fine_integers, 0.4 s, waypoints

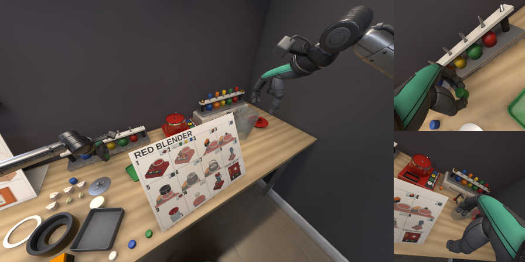R 497 -218 367, -1 1 -100, 97 26 -1, 63, tips 15 7 125, 24 85 125, 6 85 125, -10 40 66, -22 39 59. L 518 436 78, 1 0 -100, -87 -50 -1, 18, tips 15 -32 124, 23 -65 125, 7 -64 125, -10 -42 56, -22 -41 51. Base. Head 0 36. Camera 111 0 569, 78 0 -63, 0 -100 0
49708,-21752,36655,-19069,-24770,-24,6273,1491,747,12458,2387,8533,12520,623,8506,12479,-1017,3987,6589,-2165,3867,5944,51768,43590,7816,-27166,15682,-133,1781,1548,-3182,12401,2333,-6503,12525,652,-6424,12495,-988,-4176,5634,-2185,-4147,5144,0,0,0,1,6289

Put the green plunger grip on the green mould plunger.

49722,-21767,36654,-19069,-24769,-24,6285,1501,718,12456,2386,8507,12520,625,8523,12482,-1023,3990,6588,-2140,3860,5947,55090,43489,15084,-27291,15598,-219,283,1571,-4163,12112,2255,-6022,12408,627,-5918,12295,-1068,-4244,5561,-2154,-4149,5139,6,-9,-1,-26,6261
